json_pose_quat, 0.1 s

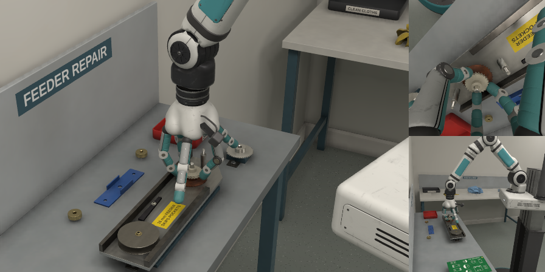R 550 88 62, 0 0 -100, 96 28 0, 33, tips 0 -25 147, 112 -36 130, 14 20 147, -14 19 147, -109 -35 133. Base. Camera -178 808 725, 60 -62 -50, -71 -70 2
{"arm": {"position": [0.550, 0.088, 0.062], "rotation": [0.001, 0.599, 0.800, 0.001], "gripper": 0.033, "thumb": [0.000, -0.025, 0.147], "index": [0.112, -0.036, 0.130], "middle": [0.014, 0.020, 0.147], "ring": [-0.014, 0.019, 0.147], "little": [-0.109, -0.035, 0.133]}, "base": [0.000, 0.000, 0.000]}

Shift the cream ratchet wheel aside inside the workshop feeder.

{"arm": {"position": [0.550, 0.088, 0.063], "gripper": 0.017, "thumb": [0.000, -0.017, 0.143], "index": [0.106, -0.034, 0.135], "middle": [0.011, 0.014, 0.143], "ring": [-0.009, 0.013, 0.143], "little": [-0.104, -0.033, 0.137]}}
